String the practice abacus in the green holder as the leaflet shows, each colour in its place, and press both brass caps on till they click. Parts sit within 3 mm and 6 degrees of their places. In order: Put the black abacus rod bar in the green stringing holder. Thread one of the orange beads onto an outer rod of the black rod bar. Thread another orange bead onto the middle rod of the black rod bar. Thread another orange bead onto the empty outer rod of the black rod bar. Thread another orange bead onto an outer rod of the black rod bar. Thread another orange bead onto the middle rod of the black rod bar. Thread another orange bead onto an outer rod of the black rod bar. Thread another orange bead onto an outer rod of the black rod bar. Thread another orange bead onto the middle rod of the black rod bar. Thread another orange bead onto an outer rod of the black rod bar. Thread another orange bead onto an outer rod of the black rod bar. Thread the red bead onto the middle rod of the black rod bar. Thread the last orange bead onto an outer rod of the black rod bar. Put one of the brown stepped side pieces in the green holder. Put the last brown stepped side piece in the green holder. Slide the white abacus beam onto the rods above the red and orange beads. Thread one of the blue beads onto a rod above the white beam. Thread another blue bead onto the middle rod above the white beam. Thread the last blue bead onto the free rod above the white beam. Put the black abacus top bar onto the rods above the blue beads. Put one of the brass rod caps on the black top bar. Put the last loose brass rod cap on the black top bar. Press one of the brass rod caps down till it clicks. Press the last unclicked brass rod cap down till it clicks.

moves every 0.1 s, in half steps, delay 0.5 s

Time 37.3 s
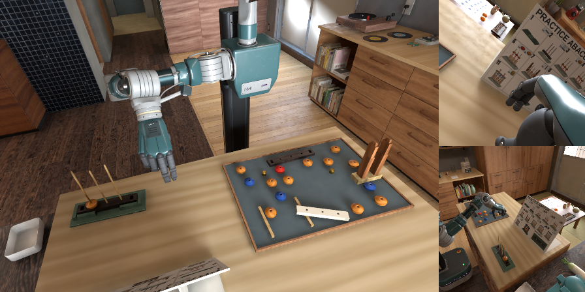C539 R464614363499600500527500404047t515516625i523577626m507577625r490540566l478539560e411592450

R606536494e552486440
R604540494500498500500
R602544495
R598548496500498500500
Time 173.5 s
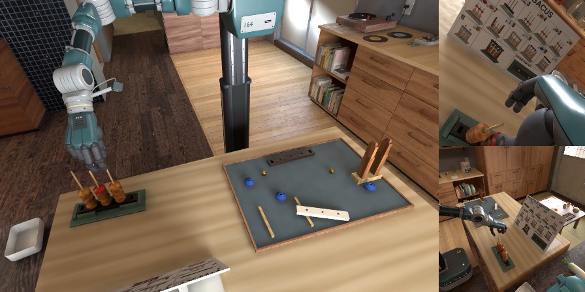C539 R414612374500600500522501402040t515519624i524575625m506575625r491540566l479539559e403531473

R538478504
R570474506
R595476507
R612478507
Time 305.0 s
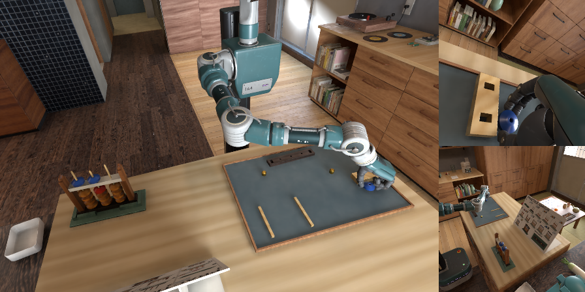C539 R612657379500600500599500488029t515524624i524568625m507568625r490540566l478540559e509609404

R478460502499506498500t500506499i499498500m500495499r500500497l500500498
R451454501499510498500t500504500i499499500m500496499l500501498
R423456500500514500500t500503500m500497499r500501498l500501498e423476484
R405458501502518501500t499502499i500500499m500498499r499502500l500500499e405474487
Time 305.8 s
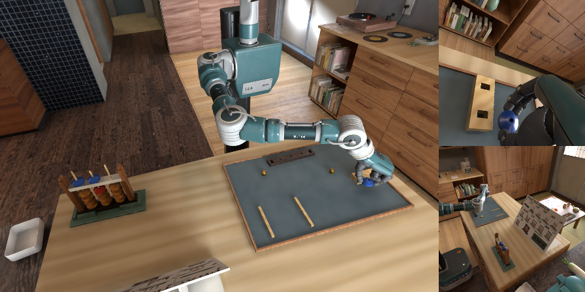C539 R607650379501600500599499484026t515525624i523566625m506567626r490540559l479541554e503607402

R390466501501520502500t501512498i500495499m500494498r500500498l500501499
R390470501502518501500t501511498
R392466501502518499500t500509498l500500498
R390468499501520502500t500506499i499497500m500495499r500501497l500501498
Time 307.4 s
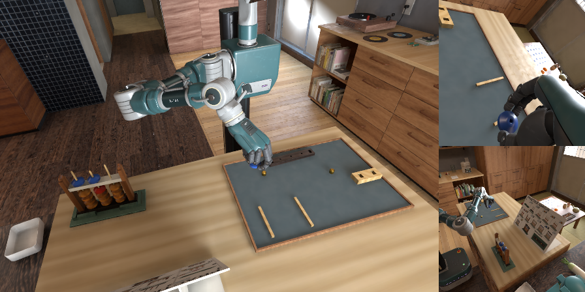C539 R517623377500600500575499434028t515524625i523567625m506567626r490541561l479540555e426595427

R388476502500520500500t501508499i500497499m500496499r500500499l501500499
R388478502501518502500t501511498i500495499m500494498r500500497l501501498
R388480500501518502500t500508498i500497499m500495498
R388482500500520500500t500506499i500498500r500500497l500500498
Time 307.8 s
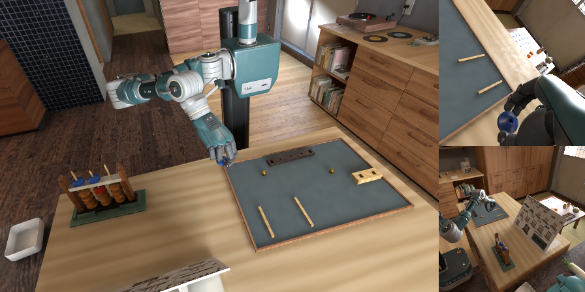C539 R493618376501600500565500424029t515524624i523567625m506567625r490540563l478539558e414593442

R388482500500520500500t500504499i500499500m500497499r500501498l500500498
R388482500501520502500t500503499
R388484500501520502500t500502500i500499500r499501500l501500500e491504534
R388486500498520501500r499500502l500500501e493508529
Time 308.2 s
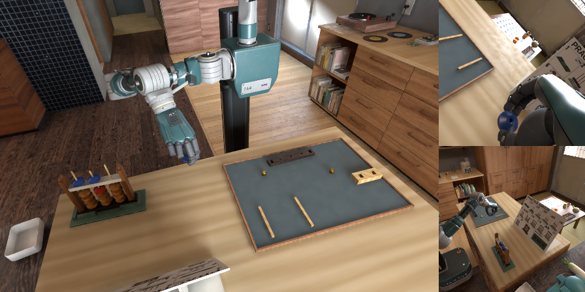C539 R470613376501600500553500415026t515525624i523566625m506567626r490541563l479540557e408593456

R388488502498520501500t500502500i499500500m500498500l500499502
R392492501501518502500r500499503l500499502
R411494500501516502500i500501500
R436496501500512500500l501500501
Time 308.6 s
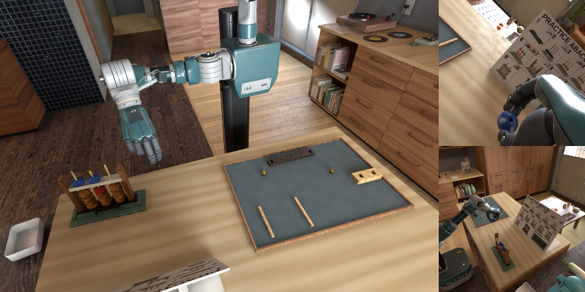C539 R446610375501600500541500409027t515525624i524566625m507567625r490541560l479540554e405593466

R461496502500508500500t500502500r500500501
R484498502r500500501l500500501
hold
R502500501499500502500r500500501l500500501
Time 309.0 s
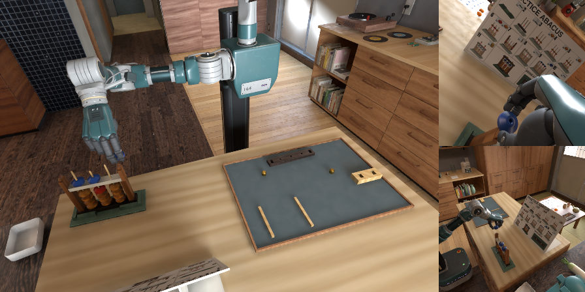C539 R423608375501600500528500404028t515524625i523566625m507567626r490541562l478540556e404594471

R502498501
hold
R502504501
R504518499
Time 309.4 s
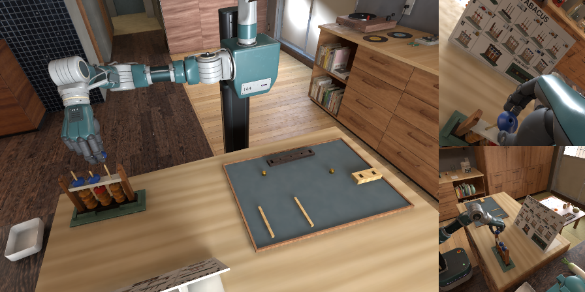C539 R413607375501600500522500402028t515524625i524567625m507567626r490540564l479539558e403593472

R504524499
R504522499
R504520501
R502524501
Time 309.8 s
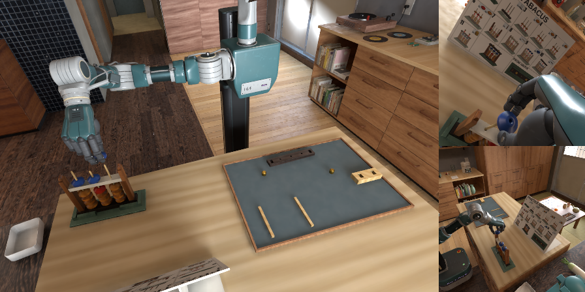C539 R413607374500600500522500402028t515524625i524567625m507567626r490540564l478539558e403593472

R502532501
R501544502
R501548502
R502544501e498506509
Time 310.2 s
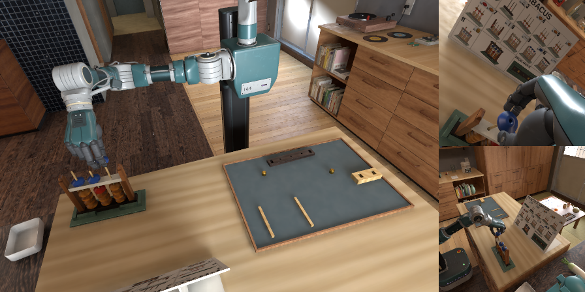C539 R414611374500600500522500402028t515524625i524567625m507567626r490540564l478539558e403593473

R502532501
hold
hold
hold
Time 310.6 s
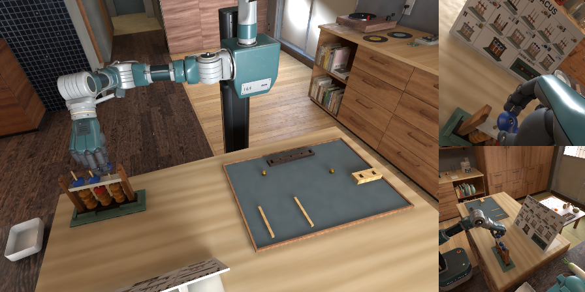C539 R414618374500600500522500403028t515524625i524567625m507567626r490540564l478539558e403593476

hold
hold
hold
hold
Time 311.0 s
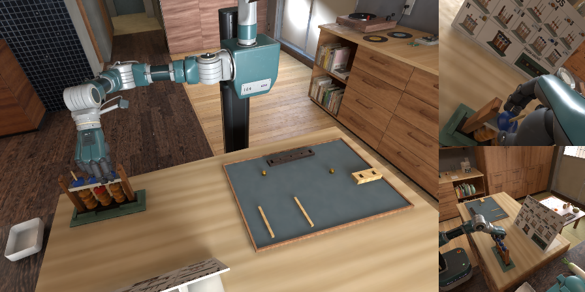C539 R414625374500600500522500403028t515524625i524567625m507567626r490540564l478539558e403594477

R502496501t500501500m500499500
R502494501t501500500m500499500
R503480503t500499500i500501500m500501500
R503462503t500498500i500502500m500502500
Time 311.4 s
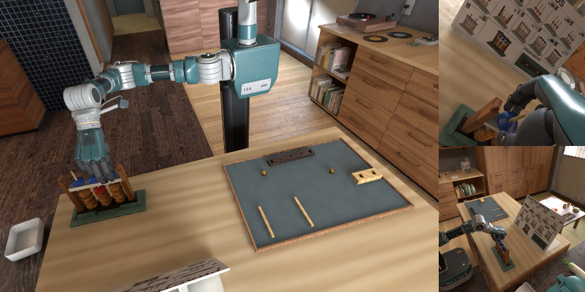C539 R414625374500600500522500403028t515524625i524567625m507567626r490540564l478539558e403594477

R505436503t500497500i500503500m500503500
R511424503t500496500i500505500m500506500
R549444511t500494499i500508500m500508499r500500501l500500501
R588476519502498499500t500496499i500506500
R610500524r500500501
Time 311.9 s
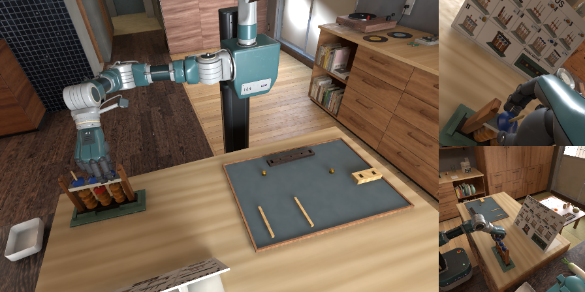C539 R414624374500600500522500403029t515523625i524567625m507567626r490540564l478539558e403594477

R615508525500498500500r500500501
R615514525
R613518525e500504484
R613518525501498498500t500501500
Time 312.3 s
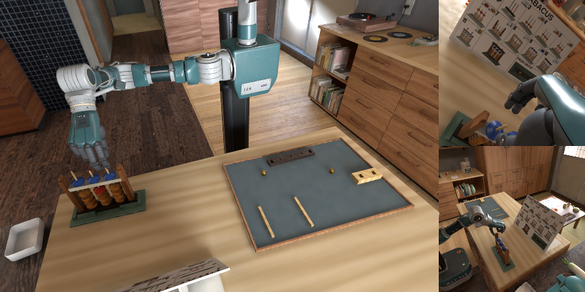C539 R418611375500600499522499402039t515519625i524573625m507573626r490540565l478539559e403594474

R615518525
R613522525502498499500
R613522525
R611522527500498500500
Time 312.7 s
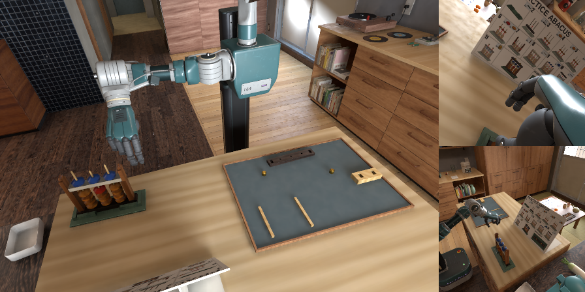C539 R440612379500600500523500403045t515517624i524576625m507577625r490540566l478539559e403593473

R611522527
R611522527500498500500
R612524529
R610524530502498499500e546502413
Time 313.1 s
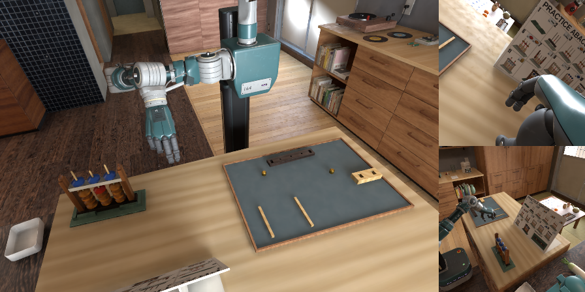C539 R463617384500600500524500403044t515517624i524576625m507577625r490540566l478539559e404593467

R610524530e554500409
R610524532500498500500e565504403
R609528534500498500500e577508404
R609528534500498500500e591506407
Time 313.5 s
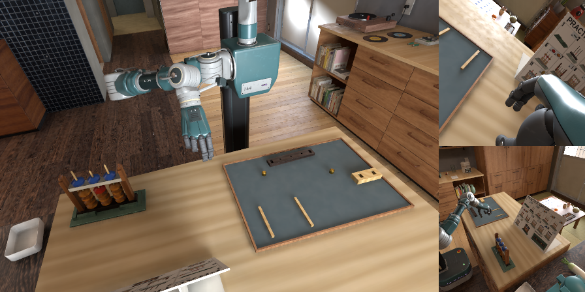C539 R486621389500600500525500403044t515518624i524576625m507577625r490540566l478539559e409593452

R609528534500498500500
R608528537
R604530538500498500500
R603532542
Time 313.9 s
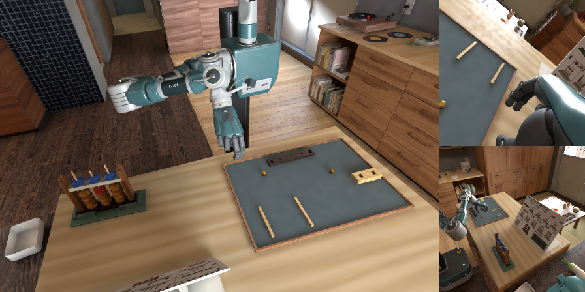C539 R508627395500600500526500403044t515518624i524576625m507577625r490540566l478539559e421594432

R601532545e619514451
R594534549502498499500e617514466
R581534552e606506477
R553530550e573492486
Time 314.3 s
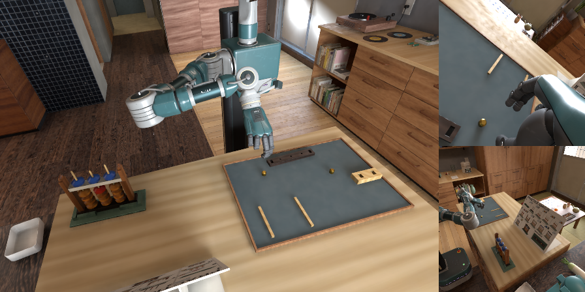C539 R531633402500600500527500404044t515518624i524576625m507577625r490540566l478539559e443596413

R526522541e542488493
R507510525
hold
hold
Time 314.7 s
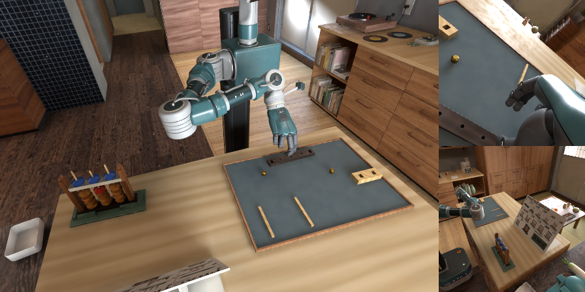C539 R551639411500600500528500404044t515518624i524576625m507577625r490540566l478539559e468599402

hold
R504516499
R505534496
R505546495499500502500
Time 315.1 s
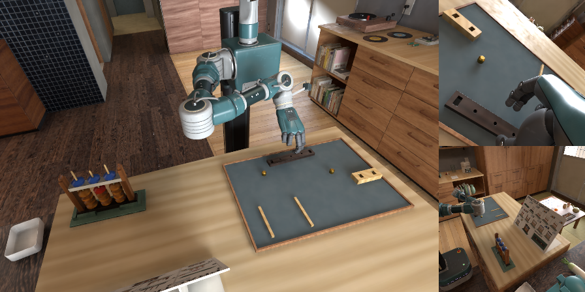C539 R558644419500600500528500404044t515518624i524576625m507577625r490540566l478539559e480598400

R503544495
R502540499
R502534501
R501520502
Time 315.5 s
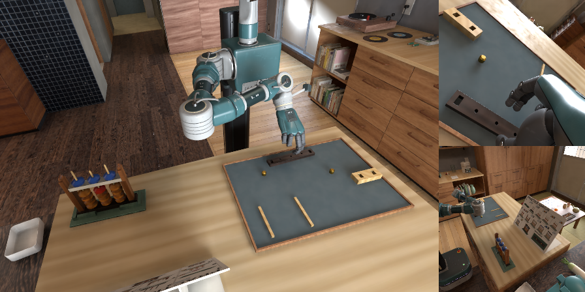C539 R559646418500600500528500404044t515518624i524576625m507577625r490540566l478539559e480598400

hold
R501500502m499499500
hold
hold
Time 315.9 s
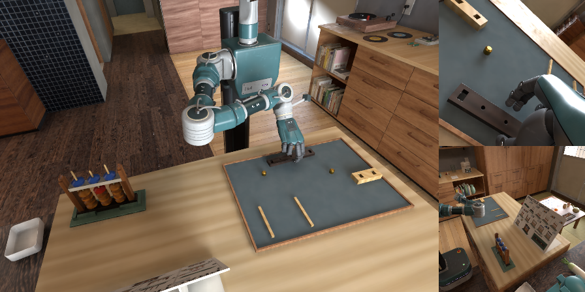C539 R559655417499600500528500404044t515518624i524576625m507577625r490540566l478539559e480604401

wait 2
R501502502
hold
Rm501500500
hold
Rt500500501
Rt500505500i500495500m500495500
Rt500511500i500489500m500489500
Rt501514498i499493499m499494499r500500499l501500499
Rt502531491i498487496m499488495r500500497l501500497
Rt504541483i498481494m499482492
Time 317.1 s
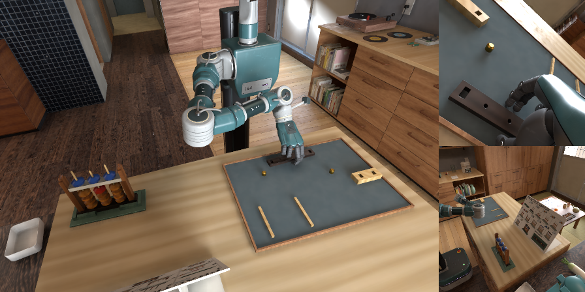C539 R559657417500600500528500404043t515518624i524576625m507576625r490540566l478539559e480606401

Rt504536485i498481494r500500497
R501494502r500500497l501500498
R501486504t503534486l501501498
R501478504t503530488i499484495m499486494r500500497l500501498
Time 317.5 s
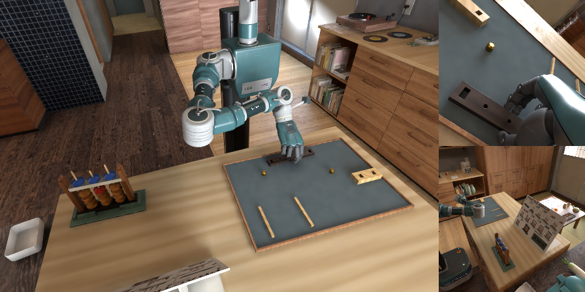C539 R559657418499600500528500404028t515525624i523568625m506568625r490540565l479539559e480605401

R501474504t502522493i499488497m499490497r500500497l500500498e497480497
R501478504t501518495i499492498m500492498l500500498
Rt501516495m500493498r500501497l500501498
Rt501515496l500501498
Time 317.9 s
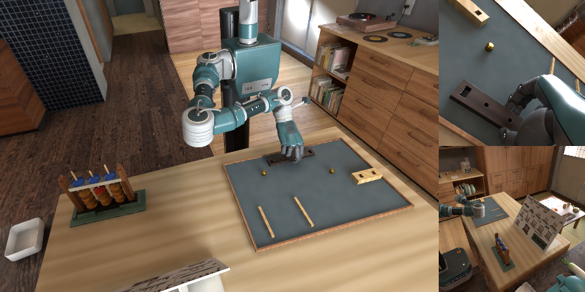C539 R559656417499600500528500404024t516528624i523567625m506567624r490540562l479539556e480605401

R502500501t501514496i500492498
Rt501518495i499490498m500491497r500501499l500501499
R496492499t501521493i499489497m500490496
R482480495t502524492i498487496m499488495r499502499
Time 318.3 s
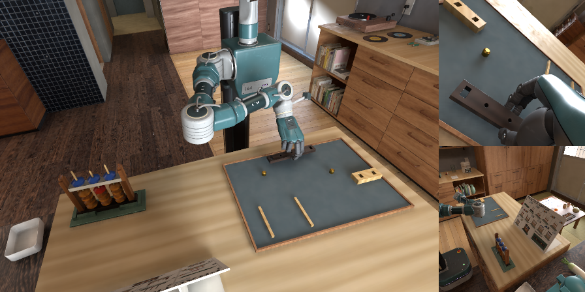C539 R559652418499600500528500404025t515527624i523567625m506567625r490540559l479540553e480602401

R459466486i499487496
R435458476m499488496
R417454469
R406454466
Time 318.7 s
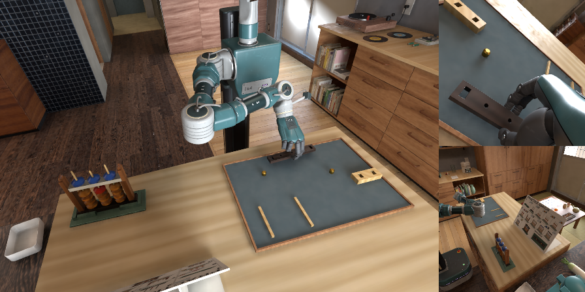C539 R559652417499600500528500404025t515527624i523567625m507567625r490541557l478542551e480602400

R403454464499502498500t502523493i498488497m500489496
R403454462t502522493i498489497
R401456463t502521494m500490497e374476584
R401458463498500501500t502519494i499490497m499491497e385476594
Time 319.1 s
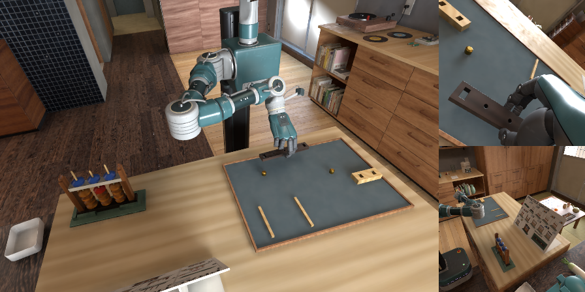C539 R549645413499600500528500404024t515527624i524566625m506567624r490543556l478542551e469599402

R399460465t502518495i499491498
R399460464498502501500
R399460464t502517496m500492497
R399462464
